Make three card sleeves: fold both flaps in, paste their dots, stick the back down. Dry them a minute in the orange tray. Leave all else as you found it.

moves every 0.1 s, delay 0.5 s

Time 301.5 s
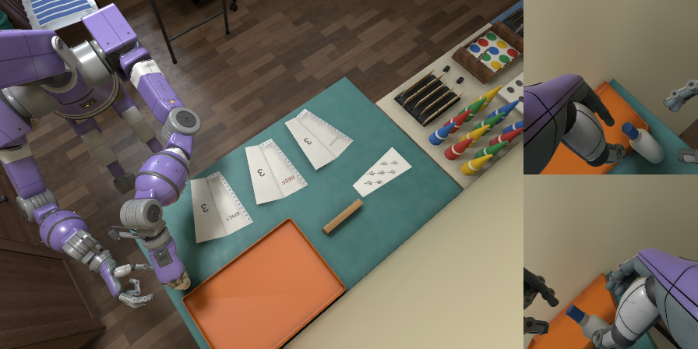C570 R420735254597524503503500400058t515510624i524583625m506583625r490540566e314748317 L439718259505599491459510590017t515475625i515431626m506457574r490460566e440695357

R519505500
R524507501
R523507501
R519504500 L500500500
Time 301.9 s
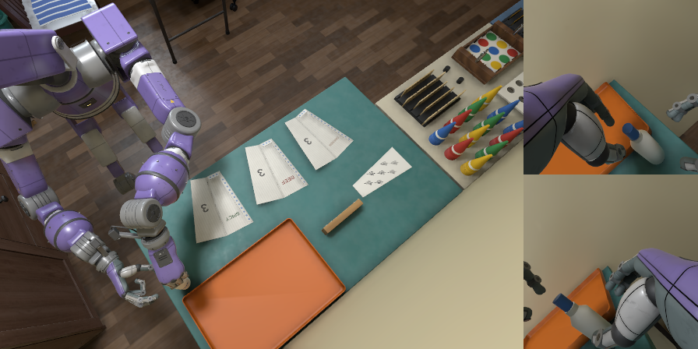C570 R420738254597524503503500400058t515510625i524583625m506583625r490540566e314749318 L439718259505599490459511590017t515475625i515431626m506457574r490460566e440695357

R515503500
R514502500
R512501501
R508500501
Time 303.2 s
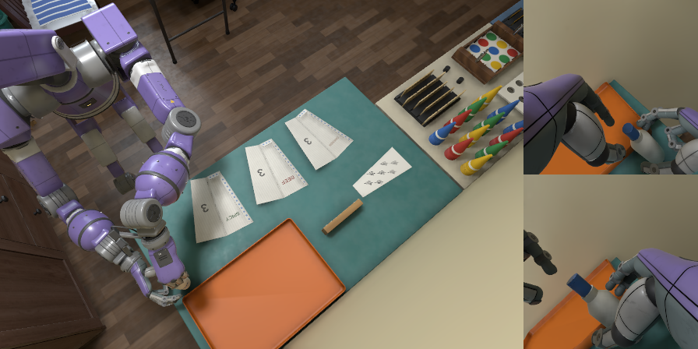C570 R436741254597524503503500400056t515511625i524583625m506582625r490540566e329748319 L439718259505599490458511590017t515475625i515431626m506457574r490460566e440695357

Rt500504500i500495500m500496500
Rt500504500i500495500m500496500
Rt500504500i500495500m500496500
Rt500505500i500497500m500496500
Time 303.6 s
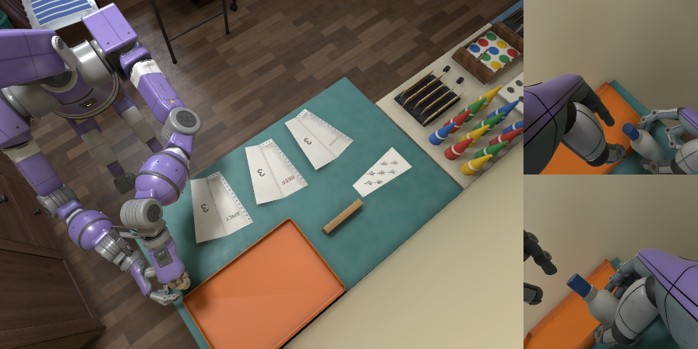C570 R436741254597524503503500400044t515517625i524576626m506576625r490540566e329748319 L439718259505599490458511590017t515475625i515431626m506457574r490460566e440695357

Rt500500499i500500499m500495501
Rt501508498i500495499m500498499
Rt502522494i499489497m500492496r500501498
Rt503535489i498483496m499487494r500500497
Rt504536488i498482495m499485494
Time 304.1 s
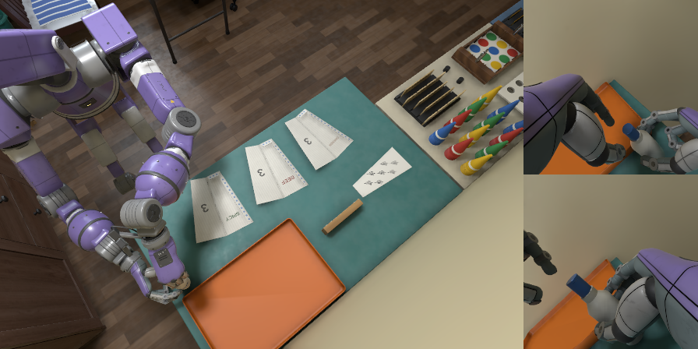C570 R436741254597524503503500400035t515520625i524570626m506571625r490540566e329748319 L439718259505599490458511590017t515475625i515431626m506457574r490460566e440695357

Rm499484494r500500497
Ri498481494r500500497
hold
Rr500500497
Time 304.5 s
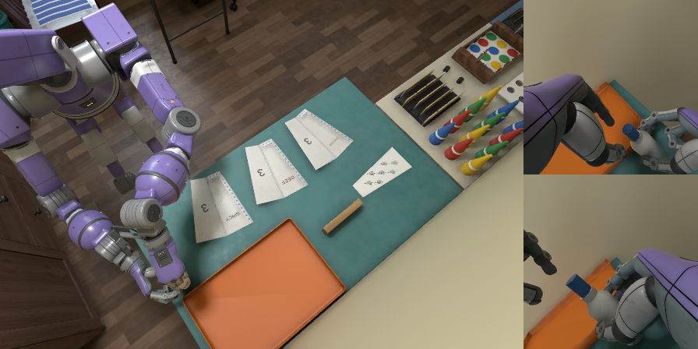C570 R436741254597524503503500400032t515523624i524569625m506570625r490540564e329748319 L439718259505599490458511590017t515475625i515431626m506457574r490460566e440695357

hold
hold
Rr500501498 L498507492
L495513485
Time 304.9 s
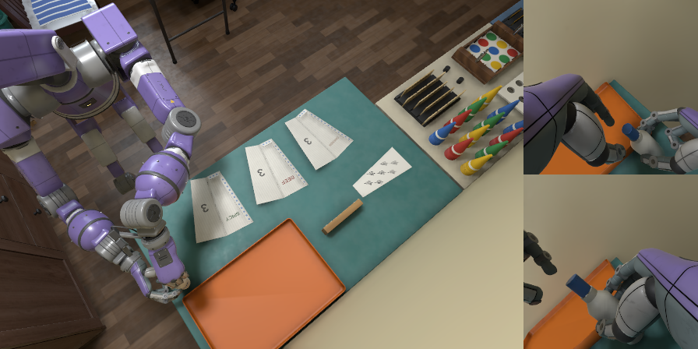C570 R436741254597524503503500400031t515523624i524569625m506569625r490540561e329748319 L439718259505599490458511590017t515475625i515431626m506457574r490460566e440695357

L495515487
Rr500501499 L497513494
L500513499
L500512499
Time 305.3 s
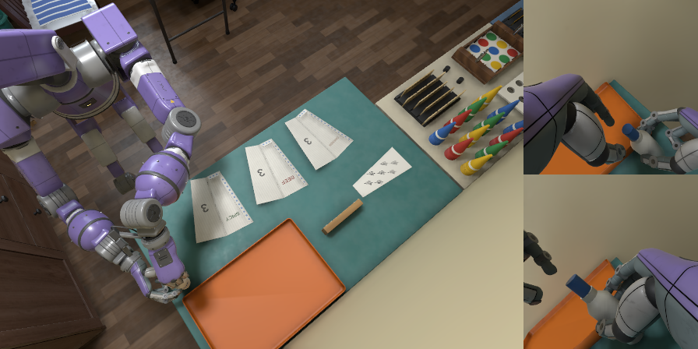C570 R436741254597524503503500400031t515523624i524569625m506569625r490540558e329748319 L439719258505599490458511590017t515475625i515431626m506457574r490460566e439695356

Rr500501499 L500508499
L500503500
hold
hold
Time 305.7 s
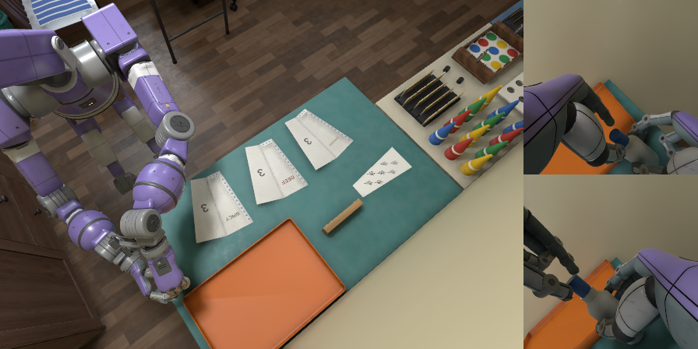C570 R436741254597524503503500400031t515523624i524569625m506569625r490542557e329748319 L437725255505599491458511590017t515475625i515431626m506457574r490460566e436697354

Lt500496500i499504500
Lt500493500i500506500
Li500506500
Lt500495500i500507500
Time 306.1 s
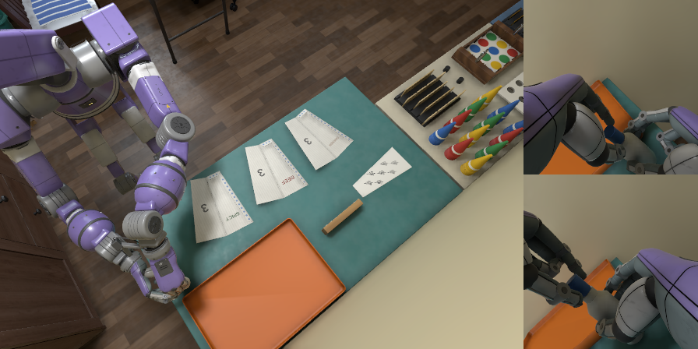C570 R436741254597524503503500400031t515523624i524569625m506569625r490543556e329748319 L437727255505599490459511590017t515475625i515431626m506457574r490460566e435698354

Lt500495500i500506500
Lt500495500i501507500
Lt501493498i502508498
L500500500t502479492i504522491m500500497r500500497
Lt504467484i506533482
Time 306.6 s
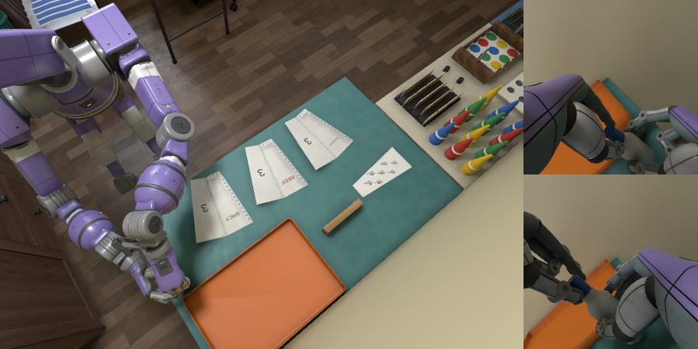C570 R436741254597524503503500400031t515523624i524569625m506569625r490543556e329748319 L437727255505599490458511590008t515469625i515436626m506457574r490460566e435698354

Lt505463481i507535479m500500497r500500497
Lt506462481i507536479m500500497r500500497
Li507535480m500500497r500500497
Lt506463482m500500497r500500497
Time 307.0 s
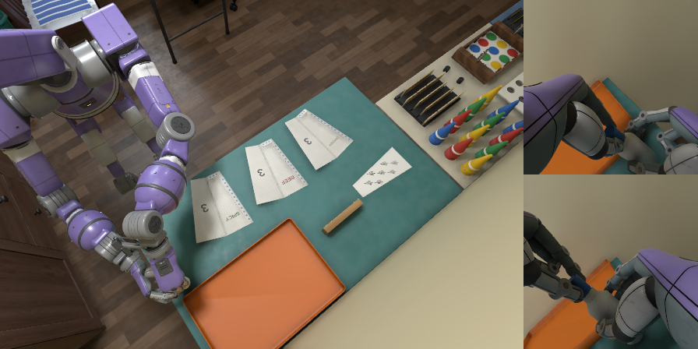C570 R436741254597524503503500400031t515523624i524569625m506569625r490543556e329748319 L437727255505599490458511590005t515468625i516440626m506457574r490460566e435698354

Lm500500497r500500497
hold
L500499500t507463481m500500497r500499497
L500495500
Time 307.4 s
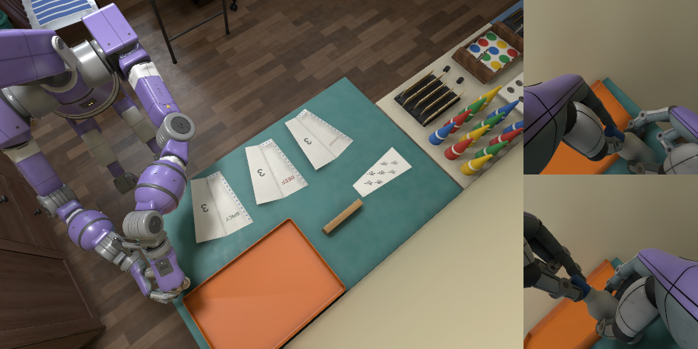C570 R436741254597524503503500400031t515523624i525569625m506569625r490543556e329748319 L437727255505599491458511590003t514466624i516442625m506456570r490460561e435698354

L500491500m500500497
L500488500r500499499
L500488500
L500490500m500499498r500498499
hold
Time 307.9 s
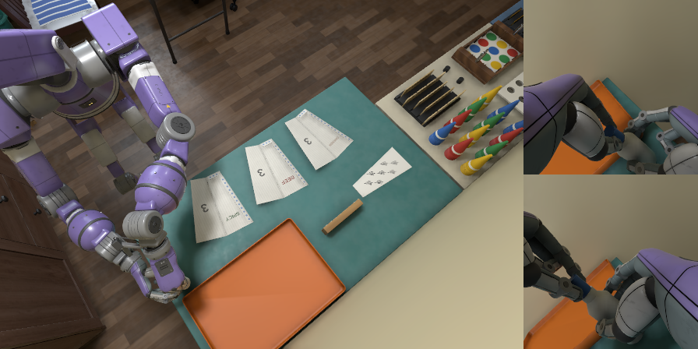C570 R436741254597524503503500400031t515523624i525569625m506569625r490543556e329748319 L437727255505599491459510590003t514466624i516442625m506456566r490459558e435698354

hold
L500501500
L500499500
L501487502
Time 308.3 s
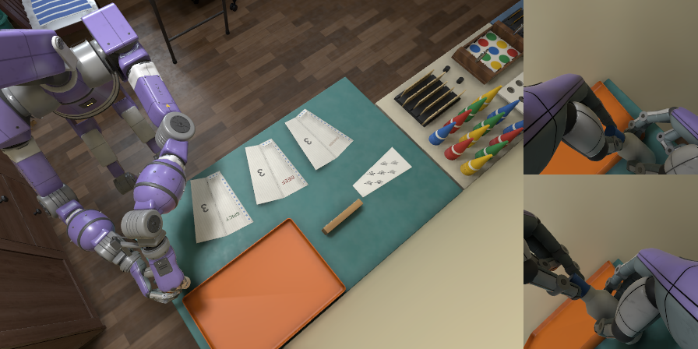C570 R436741254597524503503500400031t516523624i525568625m506569624r490543556e329749319 L438723255505599490459511590003t515466624i516441626m506456564r490458556e435696354

L504475506
L513477520e521494514
R500498500 L522489536e535505528
R500488500 L529497545
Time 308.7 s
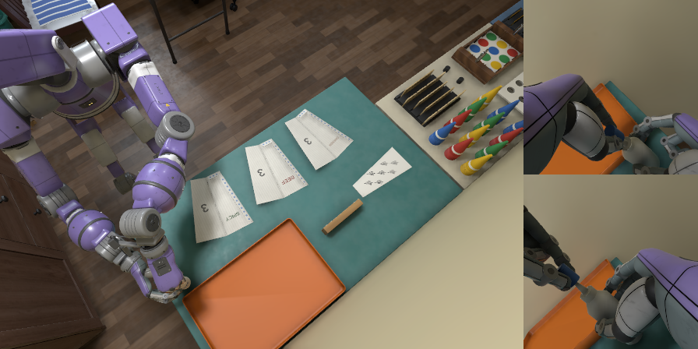C570 R436741254597524503503500400031t515523624i525568625m506569624r490543556e329748319 L438722255505599490459511590003t515466624i516442626m506455562r490457556e435696354

R500476501498500500500 L529500546
R498472503490501502500 L526503547
R498475506479502505500 L521506547500500502500
R498480510467503508500 L515508539495499506500
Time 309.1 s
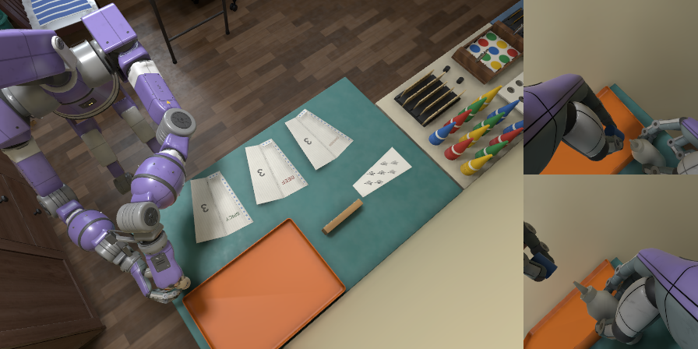C570 R436741254597524503503500400030t515523624i525568625m506569624r490543556e329748319 L441714260505599490458511590003t516466624i516442626m506455562r490457556e443694359

R497483512458503509500 L509509532489498510500
R497486514455503509500 L505511528487498512500e515524546
R496487515454503510500 L503512528486498512500
R496488515455502514500 L501513528486497512500
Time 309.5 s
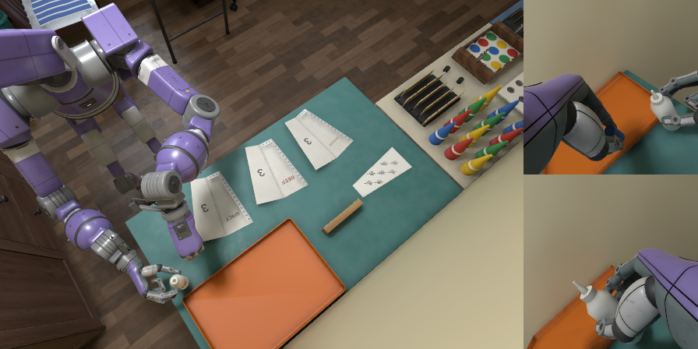C570 R436732255596526499502490400030t515523624i525568625m506569624r490543556e329748319 L452714279505599490458511590003t516466624i516442626m506455562r490457556e457701376

R496490515457501518500 L499514527486497512500
R497492515459501522500 L498515526486497512500
R497494516462501525500e469480465 L497515523486498511500
R497495516462500528500t503535487i496481494m500486495e465469454 L490522512490498508500
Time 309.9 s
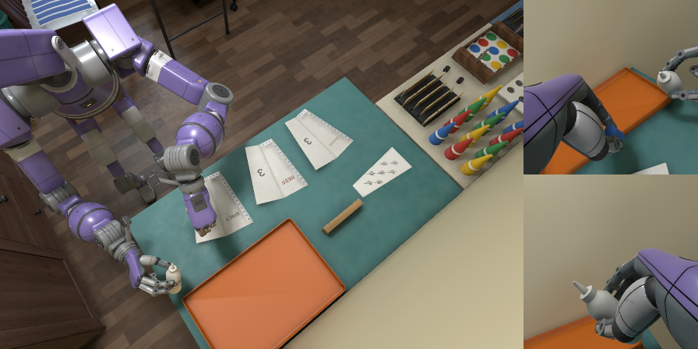C570 R434726259592532477503436423030t515523624i525568625m506569624r490543556e329752325 L455718292492596475454519587003t516466624i516442626m506455562r490457556e463711395

R496497516462500528500e468461452 L483527500494499505500
R497498515463500529500 L485520495
R497499514464501530500 L494508498499500501500
R497500512467501532500
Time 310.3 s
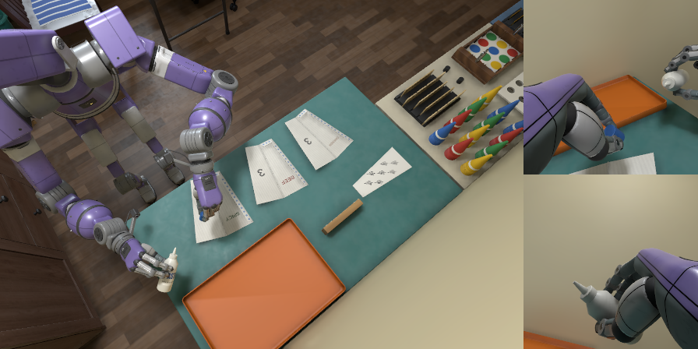C570 R432722265581535454525407473030t515523624i525568625m506569624r490543556e320749318 L454723303478586455446528580003t516466624i516442625m506455562r490457556e463720415

R497501511468501534500
R497501510468502534500
R498502511468502535500
R498502511467501535500e524453485
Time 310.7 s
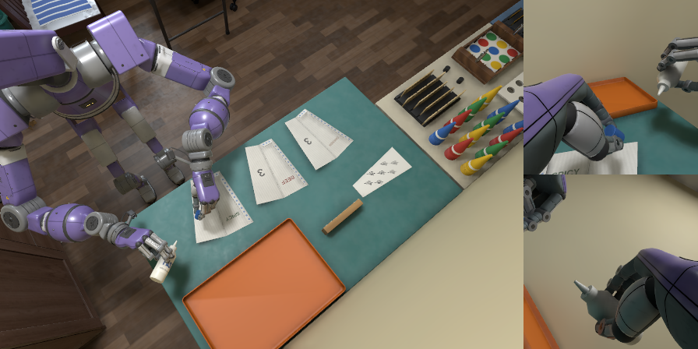C570 R431720271565535433562425522030t515523624i523569625m506569625r490543556e309731299 L449731303473581447444531576003t516466624i516442625m506455562r490457556e460727418

R498502510470501533500
R499501506481501521500
hold
hold
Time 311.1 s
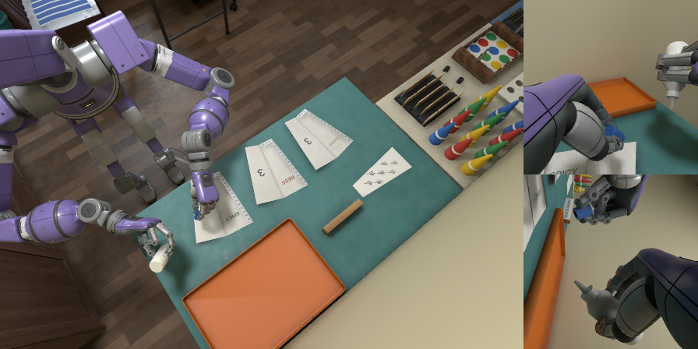C570 R429720275548526416588478543030t515523624i523569625m506569625r490543556e313708287 L449731303473581447443531576003t516466624i516442626m506455562r490457556e460727418

L500500500
R500499500
R500499500
hold
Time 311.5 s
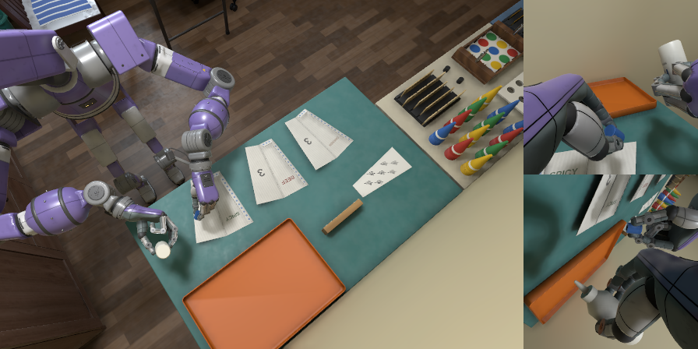C570 R428721278539511409587528541030t515523624i523569625m506569625r490543556e320698285 L449731303473581447443531576003t516466624i516442625m506455562r490457556e460727418

R501499501 L501501500
Rt502534487
R500499500
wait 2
B500501500
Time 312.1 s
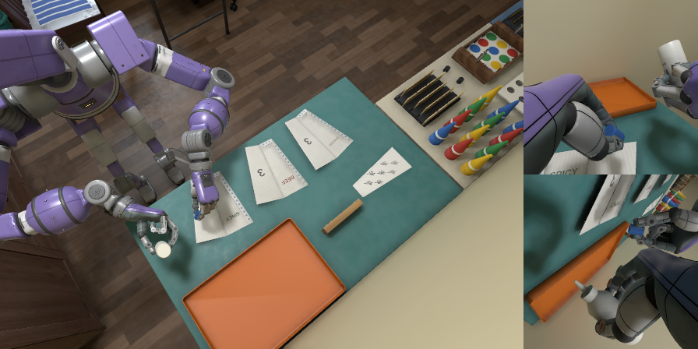C570 R428721278539512409587527541030t515523624i523569625m506569625r490543556e320698285 L449731303473581447443531576003t516466624i516442626m506455562r490457556e460727418

B499504499
B497507498
B496511497
B495515496
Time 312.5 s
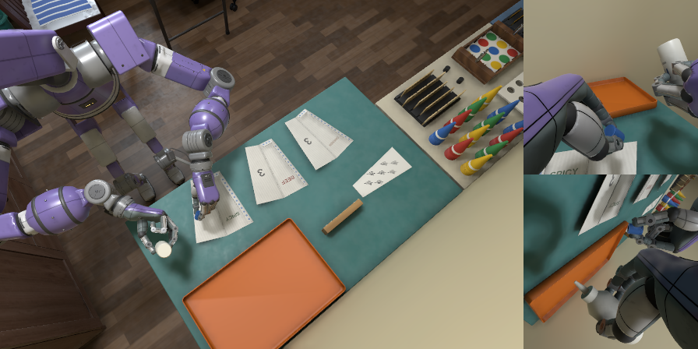C570 R428720278539512409587527541030t514524624i523569625m506569625r490543556e320697285 L449732303473581447443531576003t516466624i516442626m506455562r490457556e460727418

B493519495
B492523494
B491526494
B490529493
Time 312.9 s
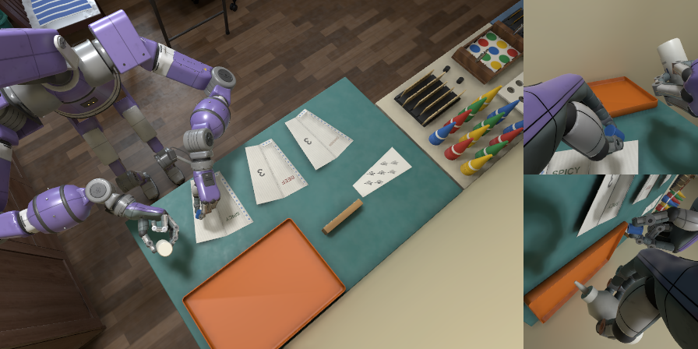C570 R428720280539512409587527541030t514524624i523569625m506569625r490543556e321697287 L450732305473581448444531577003t516466624i516442625m506455562r490457556e461727420

B489531492
B488534491
B488535491
B487537491
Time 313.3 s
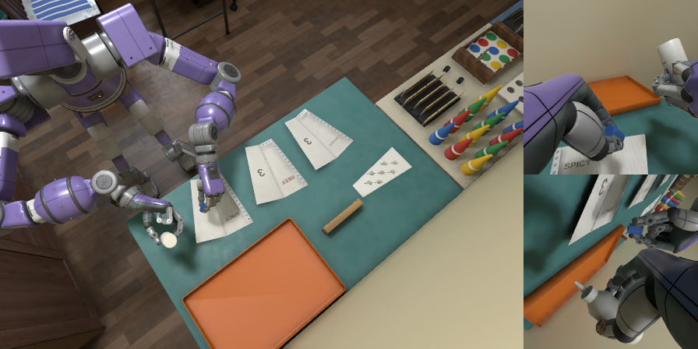C570 R432720286537512408588527539030t514524624i523569625m506569625r490543556e324697295 L454732311472581448445531578003t516466624i516442625m506455562r490457556e467727426

B487539490
B486540490
B486540489
B486541490
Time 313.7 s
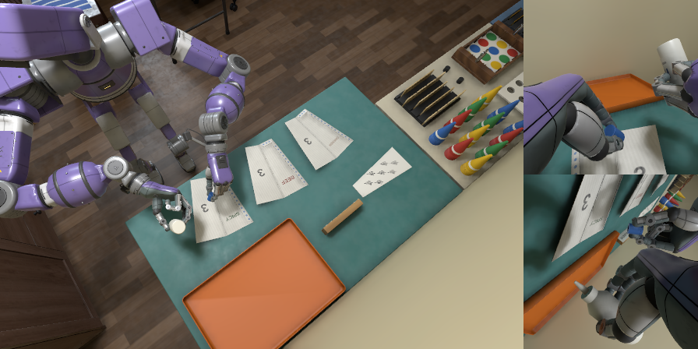C570 R437720296535512407589527537030t514524624i523569625m506569625r490543556e330697308 L460732321471581449447531579003t516466624i516442625m506455562r490457556e476727435

B486540490
B486539490
B487538490
Lt504464482 B488537490
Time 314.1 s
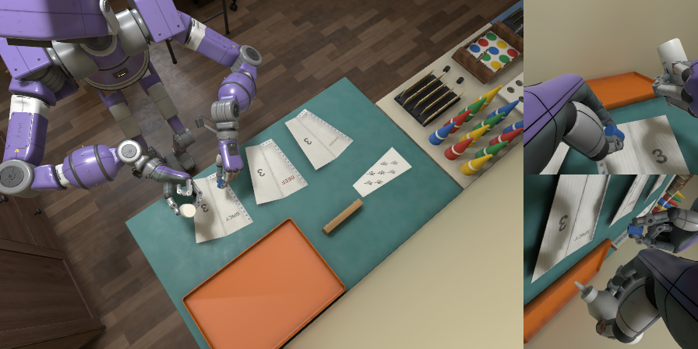C570 R444720308532512406590527534030t514524624i523569625m506569625r490543556e337697323 L468732332469581450449531580003t516466624i516442626m506455562r490457556e486727445

B488534491
B489532492
B490530493
B490528493
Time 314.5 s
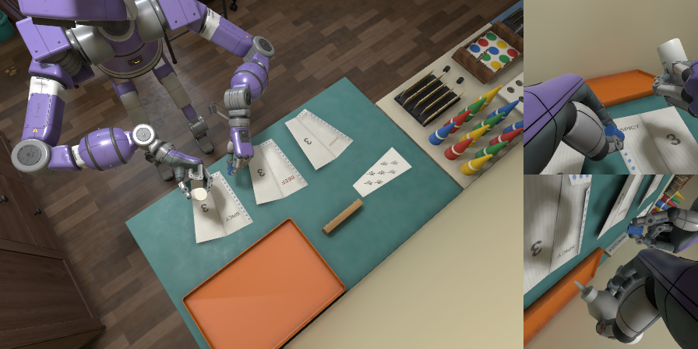C570 R451720319530511405591527532030t514524624i523569625m506569625r490543556e345697338 L475732342468581450452531582003t516466624i516442625m506455562r490457556e497727455

B491524494
B493520495
R499500499 B494517495
B495514496
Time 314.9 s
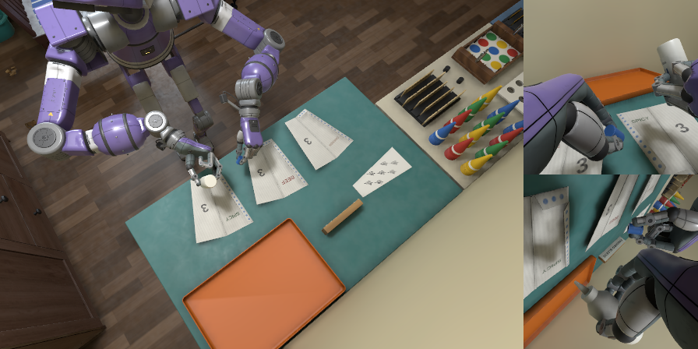C570 R457720329527511404592527529030t514524624i523569625m506569625r490543556e351697349 L482732351466581451454531583003t515466624i516442625m506455562r490457556e507727464

B497510498
B498506499
hold
hold
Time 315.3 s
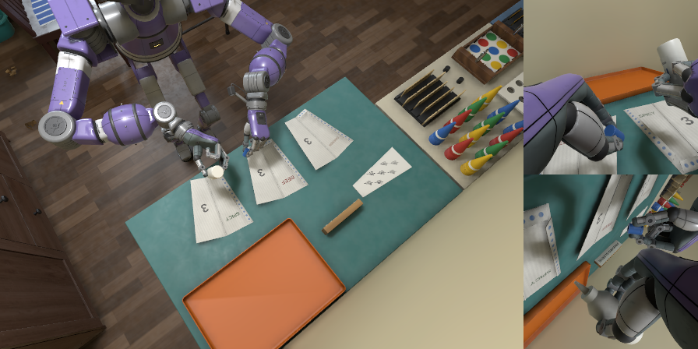C570 R461720335526512404592527528030t514524624i523569625m506569625r490543556e356697357 L486732357466581452455531584003t515466624i516442625m506455562r490457556e513727469

R495515502
R492531505
R490540506
R490537505
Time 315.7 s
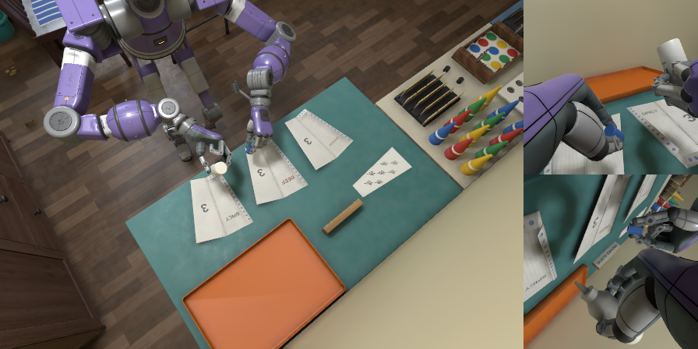C570 R463720337525512404592527527030t514524624i523569625m506569625r490543556e357697360 L488732359465581452456531584003t515466624i516442625m506455562r490457556e515727471

R493532504e494517506
R496525503e497511504
R498514502500499500500
R500506501
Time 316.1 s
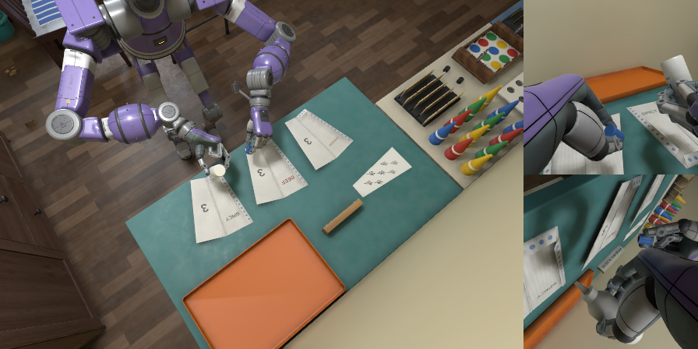C570 R460731338525512404592527527030t514524624i523569625m506569625r490543556e355704361 L488732359465581452456531584003t515466624i516442625m506455562r490457556e515727471

R504500502
R508500504
R509500505
R509500505t502534488i499482495m500485494
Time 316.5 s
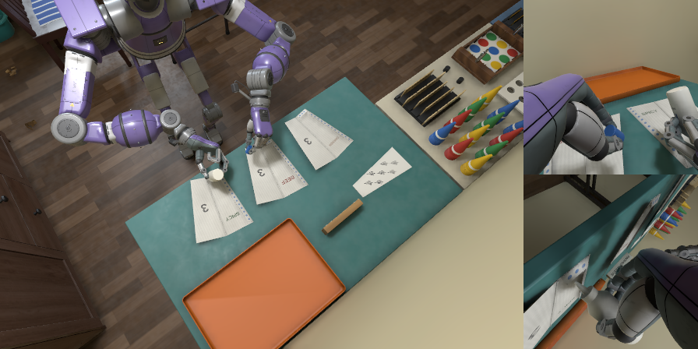C570 R458741340526511404592527528030t514524624i523569625m506569625r490543556e353710364 L488732359465581452456531584003t515466624i516442625m506455562r490457556e515726471

R509499505
R510498504
R510495498
R509493492
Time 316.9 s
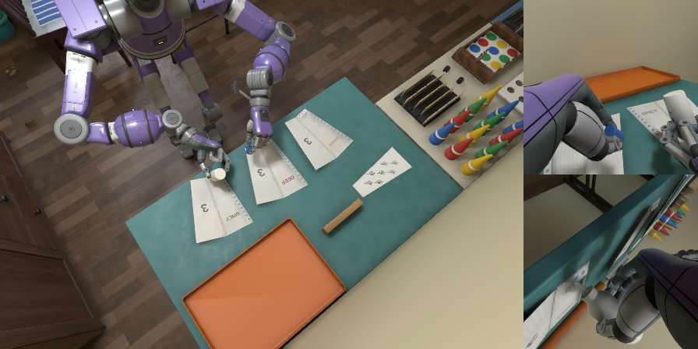C570 R460742341526512404592527528030t514524624i523569625m506569625r490543556e356711363 L488732359465581452456531584003t515466624i516442625m506455562r490457556e515726471

R508496490
R507501493
R507505495t505534487i497482494
R507505494
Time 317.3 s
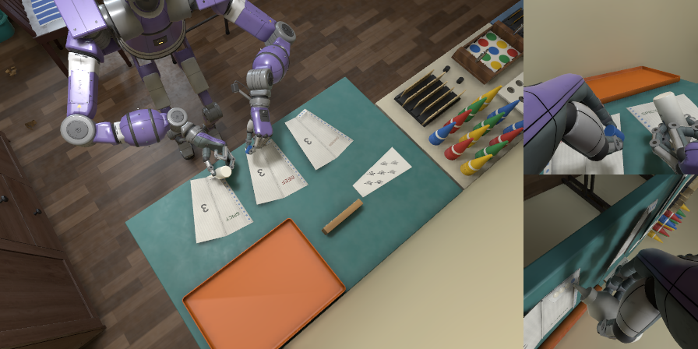C570 R464741342526512404592527528030t513524624i524568625m506570625r490543556e360711363 L488732359465581452456531584003t515466624i516442625m506455562r490457556e515726471

R508503489
R510501485e509496498
R512500483e511494498
R512499483
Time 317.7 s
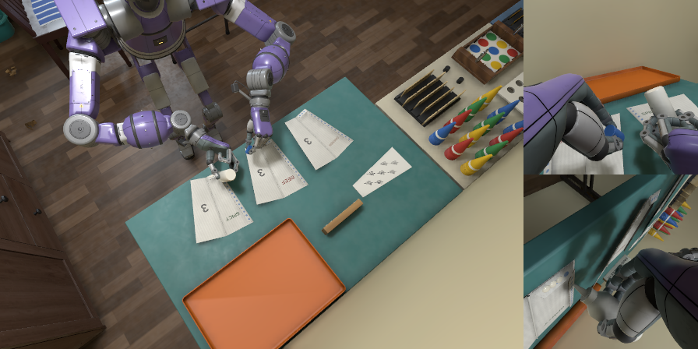C570 R468741339526512404592527528030t513524624i524568625m506570625r490543556e362711363 L488732359465581452456531584003t515466624i516442625m506455562r490457556e515726471

R511499484500500500500
R511500483t506534487
R511500483
R512500483
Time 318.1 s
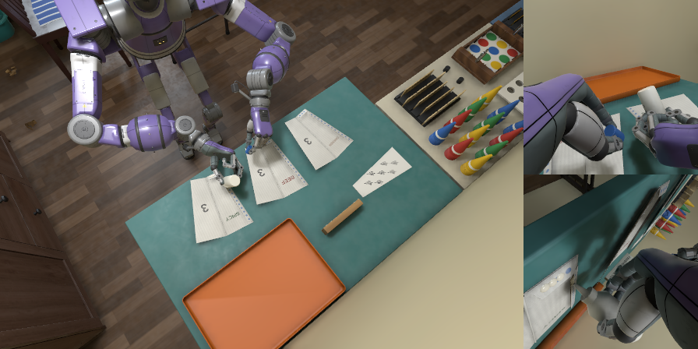C570 R472742333526511404592527528030t513524624i524568625m506570625r490543556e366710363 L488732359465581452456531584003t515466624i516442625m506455562r490457556e515727471

R512499483
R512499483
R511500483
R511500483
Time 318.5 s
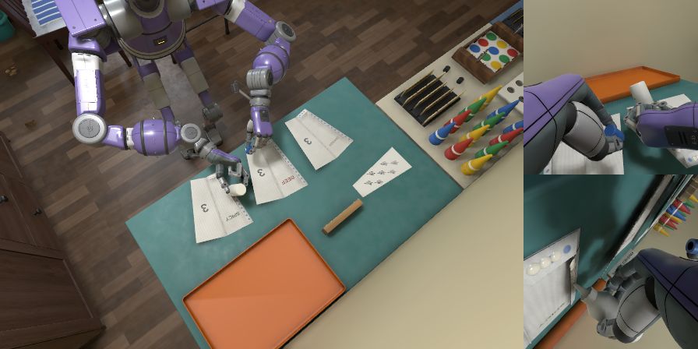C570 R476742326526511404592527528030t514524624i524568625m506569625r490543556e370709363 L488732359465581452456531584003t515466624i516442625m506455562r490457556e515726471

R511500483
R512499484
R512500483
R512499483e517495502
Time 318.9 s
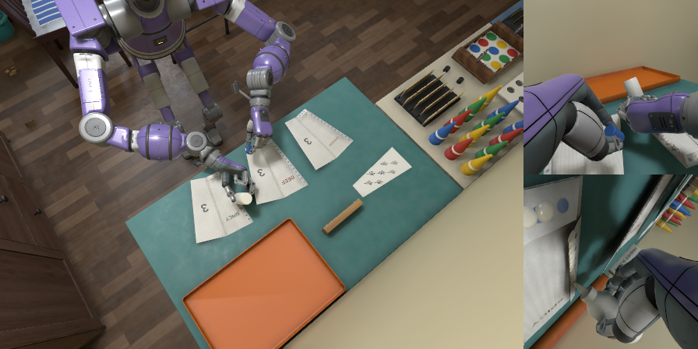C570 R482742318526511404592527528030t514524624i524569625m506569625r490543556e376709363 L488732359465581452456531584003t515466624i516442625m506455562r490457556e515726471

R511500483e518495502
R511500483
R511500483
R511499484
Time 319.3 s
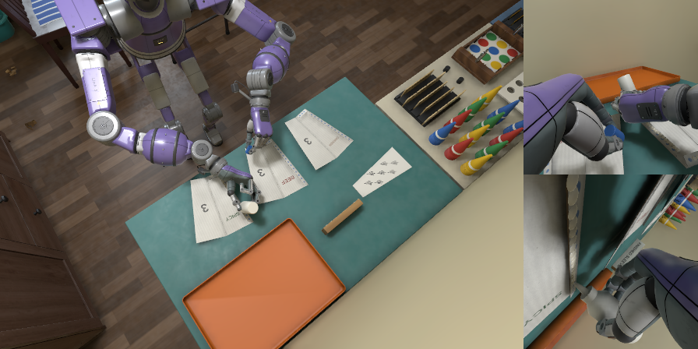C570 R486741311526511404592527528030t514524624i524569625m506569625r490543556e382708364 L488732359465581452456531584003t515466624i516442625m506455562r490457556e515726471

R508499489
R504498494
R501488499
R497476504
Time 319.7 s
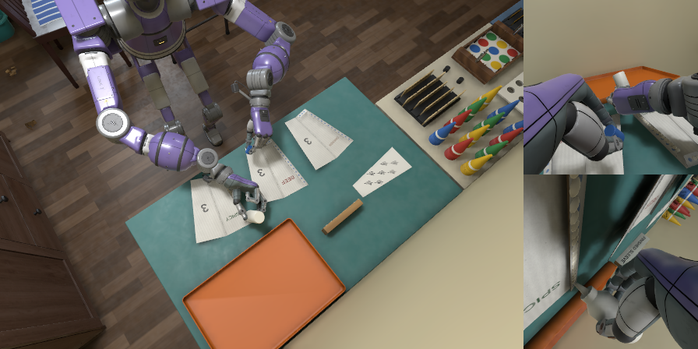C570 R491742304526511404592527528030t514524624i524569625m506569625r490543556e390707366 L488732359465581452456531584003t515466624i516442625m506455562r490457556e515727470

R488474515
R477480526
R472485533
R471486534e464491491
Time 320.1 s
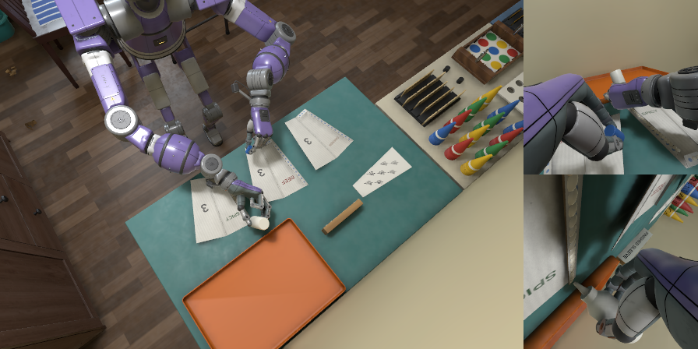C570 R493740301526511404592527528030t514524624i524569625m506569625r490543556e393705366 L488732359465581452456531584003t515466624i516442625m506455562r490457556e515727470

R471487536e466490493
R470487537
R471487535t506534488i497481494m500484494
R471487535
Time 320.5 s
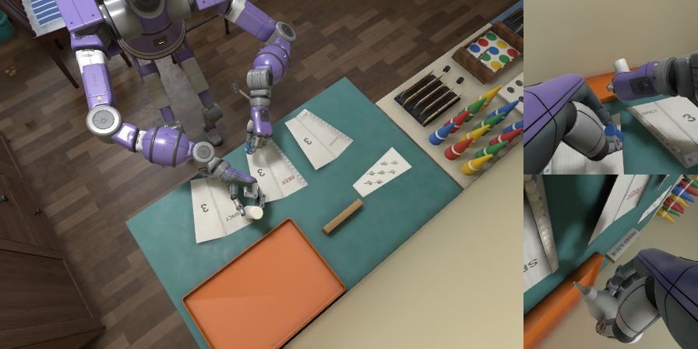C570 R486731310526511404592527528030t514524624i524569625m506569625r490543556e380699361 L488732359465581452456531584003t515466624i516442625m506455562r490457556e515727471

R471487535
R472488533e477493500
R482492521
hold
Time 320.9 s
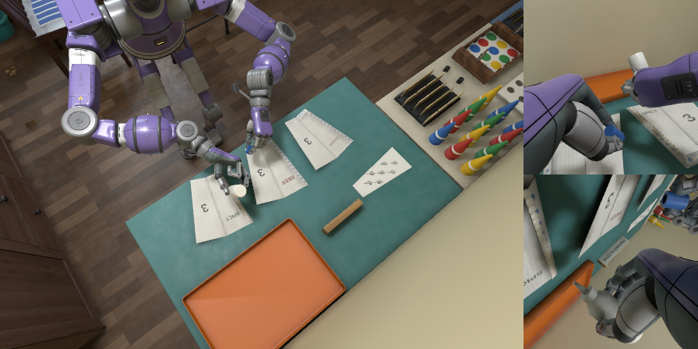C570 R473725325526511404592527528030t515524624i524569625m506569625r490543556e367696359 L488732359465581452456531584003t515466624i516442625m506455562r490457556e515727471

Rt502534487m499486494
hold
hold
hold
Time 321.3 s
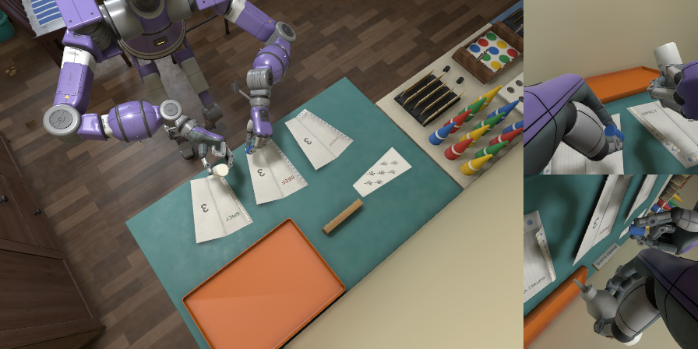C570 R463721338526511404592527528030t517523624i524569625m507568625r490543556e358694359 L488732359465581452456531584003t515466624i516442625m506455562r490457556e515727471

R500516504
R501531507
R501540509
R501537509
